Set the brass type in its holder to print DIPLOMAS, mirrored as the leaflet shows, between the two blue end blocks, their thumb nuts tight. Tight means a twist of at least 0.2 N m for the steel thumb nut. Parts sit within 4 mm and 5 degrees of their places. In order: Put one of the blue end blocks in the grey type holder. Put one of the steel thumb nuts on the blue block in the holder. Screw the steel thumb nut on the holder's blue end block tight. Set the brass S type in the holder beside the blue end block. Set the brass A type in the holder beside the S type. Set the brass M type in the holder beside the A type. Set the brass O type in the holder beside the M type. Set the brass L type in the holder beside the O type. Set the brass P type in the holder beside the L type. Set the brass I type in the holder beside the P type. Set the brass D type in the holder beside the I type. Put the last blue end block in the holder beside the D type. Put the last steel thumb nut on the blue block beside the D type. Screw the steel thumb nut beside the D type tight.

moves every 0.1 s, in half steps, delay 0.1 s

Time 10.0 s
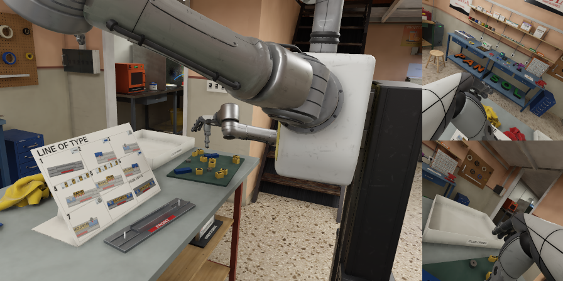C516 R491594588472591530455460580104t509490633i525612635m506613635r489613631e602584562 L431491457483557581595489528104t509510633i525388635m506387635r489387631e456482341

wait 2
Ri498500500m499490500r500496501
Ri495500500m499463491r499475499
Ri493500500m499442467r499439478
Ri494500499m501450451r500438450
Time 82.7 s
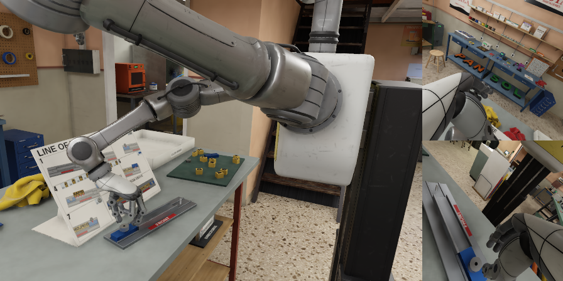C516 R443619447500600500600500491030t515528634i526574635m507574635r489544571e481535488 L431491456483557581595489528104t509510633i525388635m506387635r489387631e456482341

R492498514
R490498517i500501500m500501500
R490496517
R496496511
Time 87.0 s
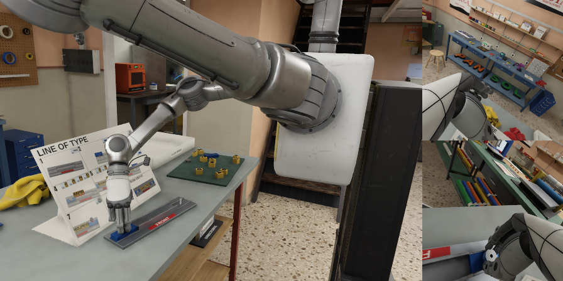C516 R440626450501600502499502400019t516532634i526566635m507569635r489545562e487534529 L431491456483557581595489528104t509510633i525388635m506387635r489387631e456482341

R506498501496608502500t499504499m500495498
R507498500497608501500t499504499
R506496497497608501500t499505499m499492498e462372390
R503494499499608502500t500508498i500497499m499491497r500501500e471410386
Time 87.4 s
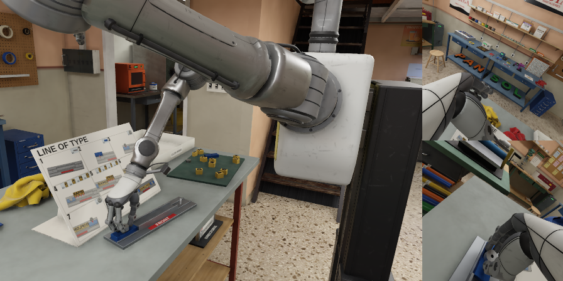C516 R440626449501600498429500430019t515531634i525565635m507569635r489546561e482511520 L431491457483557581595489528104t509510633i525388635m506387635r489387631e456482341

R501496505503610502500t500509498i500497500m500493498r500501499e482464418
R504498509505610503500t500509498i500497500e488514452
R506502510506610501500t500508498i500498500m500494498e493556484
R507502508504610500500t499504499i499499500m499494498e499598502
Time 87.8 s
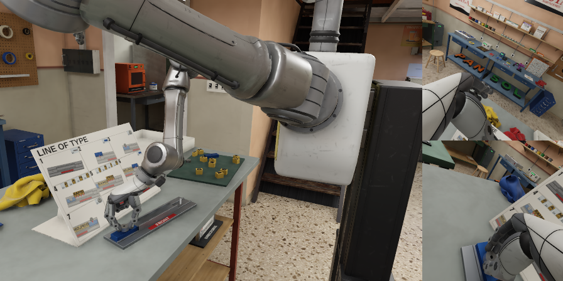C516 R439626449500600498400500502018t516533634i526565635m508570636r489546560e480511510 L431491456483557581595489528104t509510633i525388635m506387635r489387631e456482341

R508502507504610500500t499502500m499495498r500499502e501614494
R508504507505606499500t499500500i499499499r500499503
R510504503504586498500t499500500m500496498r500499504
R509500501503562499500t499501499m500498499r500499504
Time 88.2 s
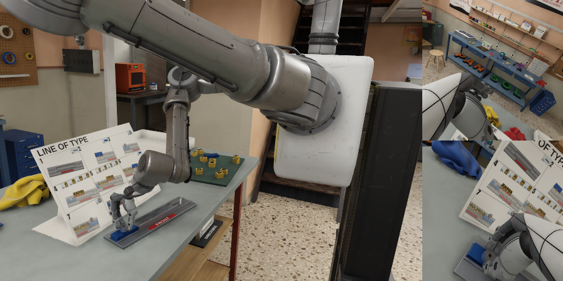C516 R440626450500600499427501568020t515531634i526568636m507568635r489545563e480529506 L431491457483557581595489528104t509510633i525388635m506387635r489387631e456482341

R509500501503534499500t500501500i500498500m500499500r500499504
R509500501503512499500i499497500
R506500501t500504499i498492498m500497499
Rt500504499i499494498r500500499
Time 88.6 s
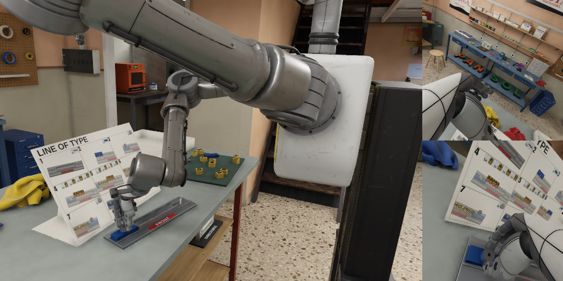C516 R440626450500600500438500579021t515532634i526569636m507568636r489544567e480531503 L431491457483557581595489528104t509510633i525388635m506387635r489387631e456482341

R504500500500500500500t500502500i499496499m500499500
Rt500501500i500499500m500501500
Rt500499500i500501500r500500501
Ri500501500m500501500
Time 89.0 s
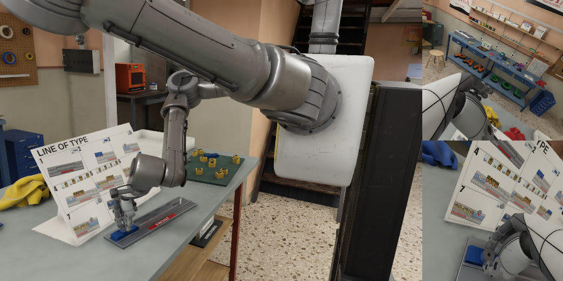C516 R440626450500600500438500579022t515531634i526570636m507569635r489544566e480531503 L431491456483557581595489528104t509510633i525388635m506387635r489387631e456482341

R504500500t500498500i500501500m500501500
Ri500501500m500502500
Rt499497500i499503500m500504500
Rt499496500i499504500m500504500
Rt500498500m500503500
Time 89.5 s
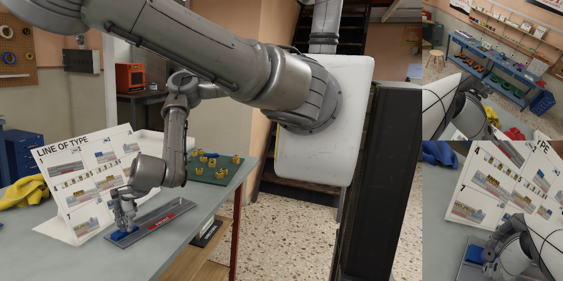C516 R440626450500600500438500579029t515528634i526574636m507573636r489544567e480531503 L431491456483557581595489528104t509510633i525388635m506387635r489387631e456482341

Ri500503499r500500501
R502498501500496500500i500500499r500499503
R502498501500478500500i500499499
R502498501500454500500i500498500r500499502e500474523
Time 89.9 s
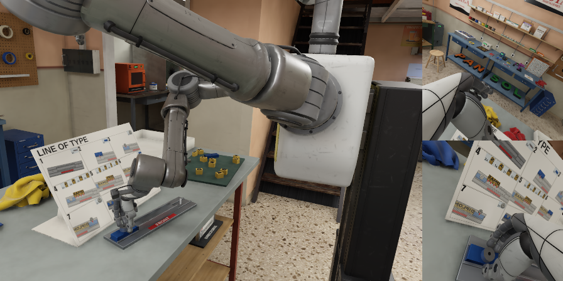C516 R440626450501600500433500574031t515527634i526575635m507574636r489544570e480531504 L431491456483557581595489528104t509510633i525388635m506387635r489387631e456482341

R502498504499426502500r500500501
R502498504499404502500r500500501e507460560
R502498504500394500500
R502496504498392499500e515468571
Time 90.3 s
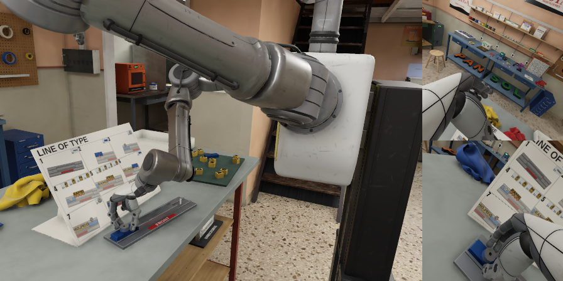C516 R440626450500600501402500521030t515527634i526574636m507574636r489543571e481523514 L431490457483557581595489528104t509510633i525388635m506387635r489387631e456481341

R503498502497390498500e519474571
R503498502496390500500
R502498504497390501500e518492552
R504500505498390499500
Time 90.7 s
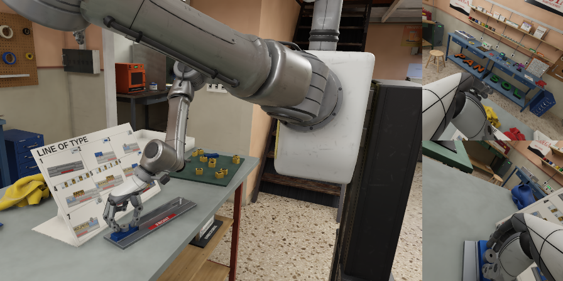C516 R440627450499600501417500444030t515527634i526574636m507574636r489543571e484518526 L431491456483557581595489528104t509510633i525388635m506387635r489387631e456481341

R501496505498392499500
R500498504497392498500
R501498503497392498500
R502498501499390497500
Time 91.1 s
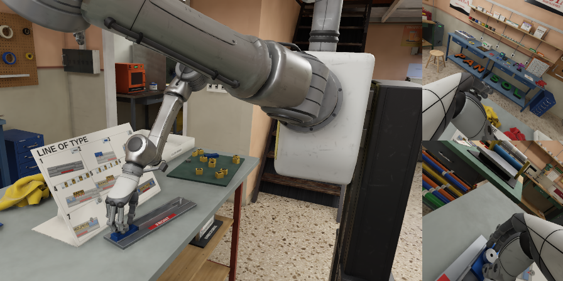C516 R440626450499600500481500402030t515527634i526574636m507574636r489543571e485520527 L431491457483557581595489528104t509510633i525388635m506387635r489387631e456481341

R502498501499390497500
R500496500499392497500e484558419
R502496501501392498500e487574407
R502498501501392498500
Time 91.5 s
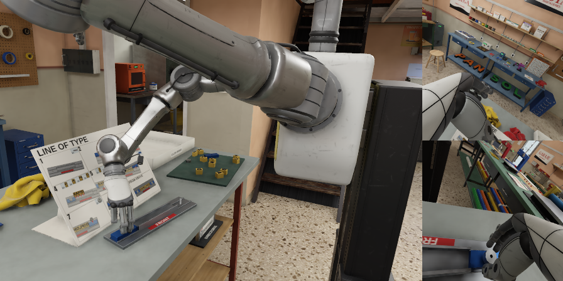C516 R440626450499600499557500418030t515527634i526574636m507574636r489543571e481530512 L431491456483557581595489528104t509510633i525388635m506387635r489387631e456482341

R503498499501392498500e500578371
R504498498503394499500e512584366
R505498499504414500500
R507496500504438498500
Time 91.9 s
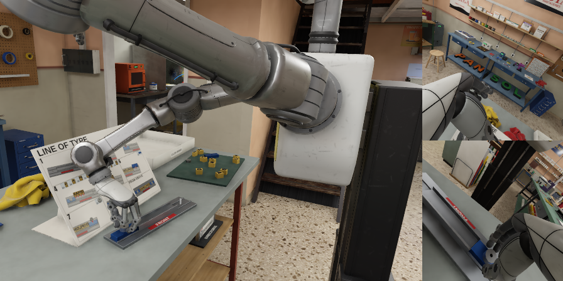C516 R439626450500600499597500476030t515527634i526574636m507574636r489543571e482543489 L431491456483557581595489528104t509510633i525388635m506387635r489387631e456482341

R509496501503466499500
R509496501
R507496504502498501500
hold
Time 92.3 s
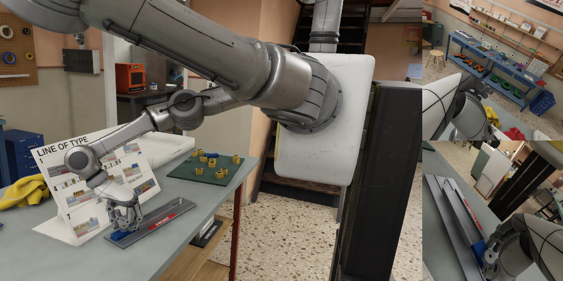C516 R439626450500600499600500491030t515527634i526574636m507574636r489543571e483545483 L431491457483557581595489528104t509510633i525388635m506387635r489387631e456482341

Rt500502500i500498500m500498500
Rt501505500i500494500m500494500
Rt501505500
Rt500504499i500498499m500498499
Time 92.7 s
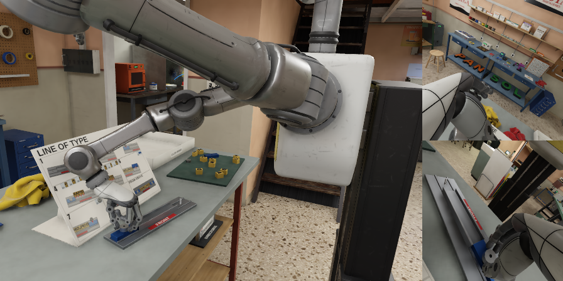C516 R439626450500600500600500491023t515530634i526569636m507569636r489543571e483545483 L431491456483557581595489528104t509510633i525388635m506387635r489387631e456482341

Rt501512497i499496498m500496498r500500498
Rt501511497r500500497
R508496502500504500500t501516496i499494499m500494498r500500497
R508496502500522500500t501518494i499493498m499493497r500500497
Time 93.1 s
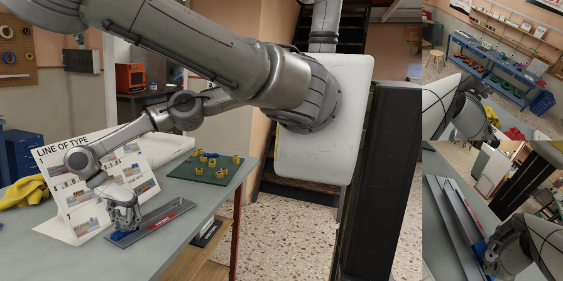C516 R439626450500600500600500490020t516532634i525567635m507568635r489543568e483545483 L431491456483557581595489528104t509510633i525388635m506387635r489387631e456482341

R508498502500544500500t502519494i499492498m499492497r500500497
R507498504500574500500t501518494i499493498r500500497
R507498504500596500500t501516496i499494499m500494498r500500497
R507498504499608502500t501515496i499495499r500501497
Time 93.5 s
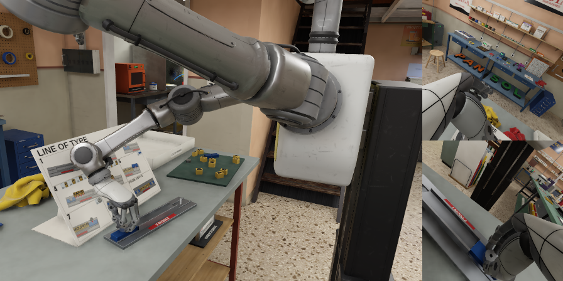C516 R439627450500600501584501445018t516532634i525566635m506567634r489543565e482540500 L431491456483557581595489528104t509510633i525388635m506387635r489387631e456482341

R507498504499610502500t501515496r500501497
R505496503497610501500t500513497i500496499m500496499
R505496503496610502500t500510497i500497499m500496499r500501498
R505498503496610502500t500509498i500498499m500497499
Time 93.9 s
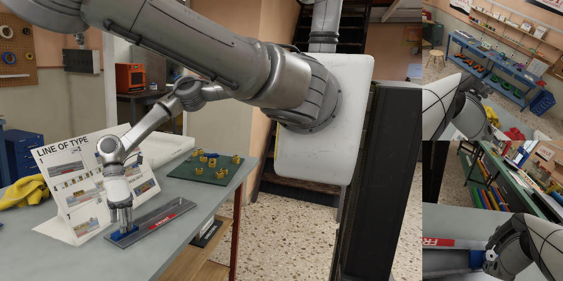C516 R440626450500600502520502402018t516533634i526566635m507569635r489545561e486534525 L431491456483557581595489528104t509510633i525388635m506387635r489387631e456482341

R505498503497610501500t500507498i499499499m500497499r500502499
R504496500497610501500t499505499
R505496499497608501500t499505499m500495499r500501501
R506496497499608502500t499507498i500496499m500493498
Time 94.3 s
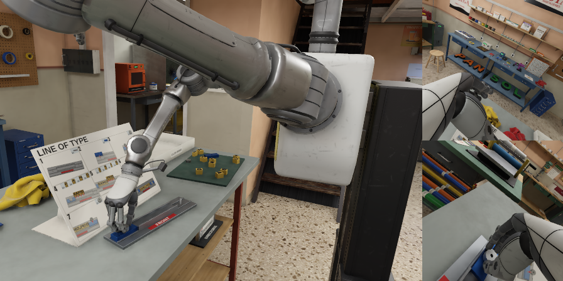C516 R440626450501600500444501417019t516533634i525567635m507570635r489547561e484517526 L431491457483557581595489528104t509510633i525388635m506387635r489387631e456482341

R503496499499610502500t500509498r499500500e472414389
R501496503501610503500t500509498e483468421
R503498506503610502500t500509498i500500501r500500499e490518465
R505498507505610503500t500508498i500501501m499496499e494560487
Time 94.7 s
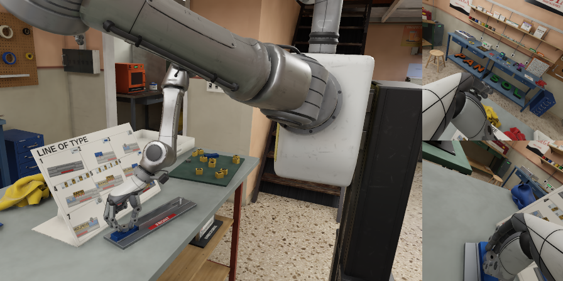C516 R440626449501600498402500482018t516533634i526565634m507569636r489547561e480508511 L431490456483557581595489528104t509510633i525388635m506387635r489387631e456482341

R506500506506610501500t499505498e498600499
R506500506504610500500t499503499m500496498r500499502e500602484
R506500506504606500500t499501500i499500500r500499503
R507500504504588500500t499501500m500497499r500499504
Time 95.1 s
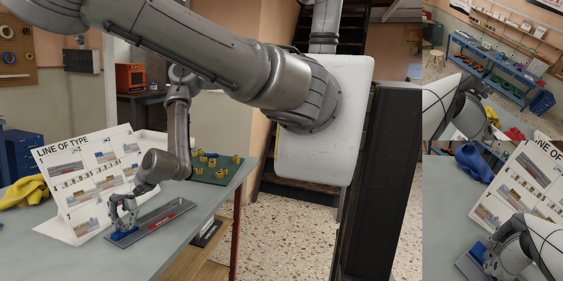C516 R440626450500600499418501557020t516533634i526568636m507569635r489546562e480526508 L431490457483557581595489528104t509510633i525388635m506387635r489387631e456481341

R508500502504564500500t499502499i499498499m500497499r500499503
R506498501503534499500t499502499r500499502
Rt499502500m500499500
R504498500502502501500t499505499i499493498m500498499
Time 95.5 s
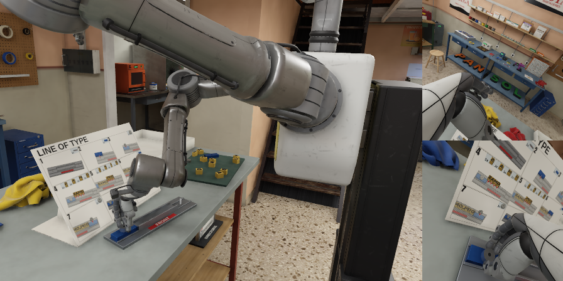C516 R440626450500600500438500578020t516533634i526570636m507568635r489545565e480531503 L431491457483557581595489528104t509510633i525388635m506387635r489387631e456481341

R504498500t499509498i499492498m500496499r500501498
Rt499507498i499493498m500497499r500501497
R504498500500500500500t499505499i499496499m500498499r500500498
Rt500501500i500499500m500500499r500499501
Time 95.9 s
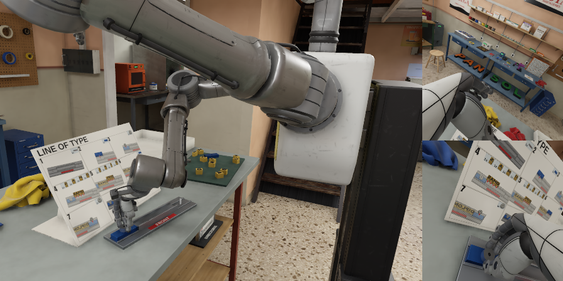C516 R440626450500600500438500578019t516534634i526570636m507568635r489545563e480531503 L431491456483557581595489528104t509510633i525388635m506387635r489387631e456481341

Rt500499500i500501500m500501500r500499502
Rt500499500m500501500r500500502
Rt500498500m500501500
Ri500501500m500501500
Rt499496500i500503500m500503500
Rm500503500
Rm500503500r500500501
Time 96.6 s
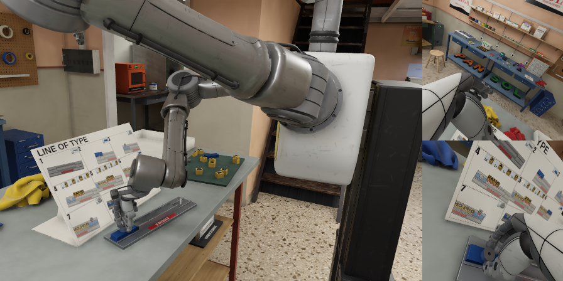C516 R440626450500600500438500578026t515530634i526574636m507571635r489545565e480531503 L431491456483557581595489528104t509510633i525388635m506387635r489387631e456481341

Ri499500499r500499503
R502498501500498500500t500499500r500499504
R502498501500480500500i500499500m500501501r500499504e499490509
R501498503500458500500r500500503
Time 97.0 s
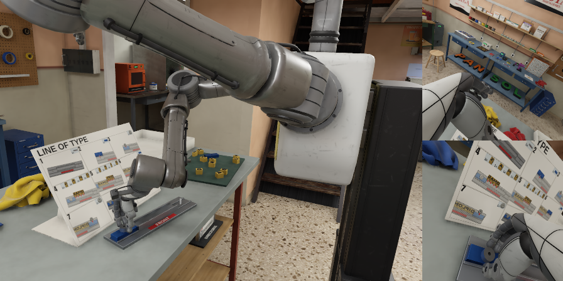C516 R440626450500600500436500577029t515528634i525574635m507573635r489544569e480530503 L431491456483557581595489528104t509510633i525388635m506387635r489387631e456482341

R502496504500434500500r500500502e502470540
R502498504498414499500e503462550
R503500502498404499500
R503502502497404501500e513472565
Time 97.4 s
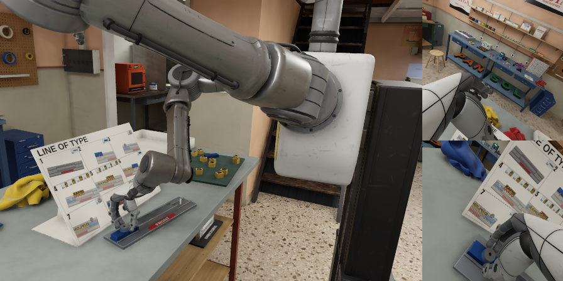C516 R440627450500600501406500535029t515528634i526574636m507574636r489544571e481523513 L431491456483557581595489528104t509510633i525388635m506387635r489387631e456482341

R504500505497420501500
R504498505498442499500
R503498502498468499500
hold
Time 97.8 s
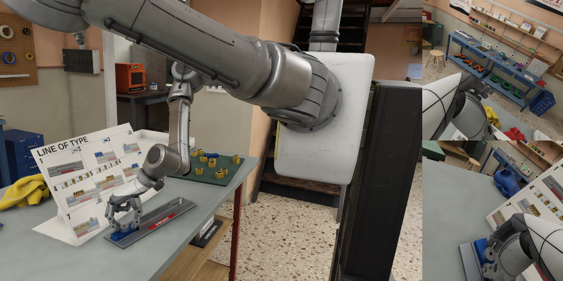C516 R440627450500600501401500485030t515528634i526574636m507574636r489544571e483520521 L431491457483557581595489528104t509510633i525388635m506387635r489387631e456481341

hold
hold
hold
hold
hold
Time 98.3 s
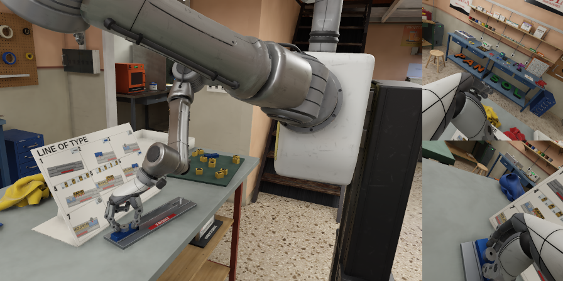C516 R440627450500600501402500483029t515528634i526574636m507574636r489544571e483520521 L431491457483557581595489528104t509510633i525388635m506387635r489387631e456481341

R500498500
hold
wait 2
R502492501
R502484501
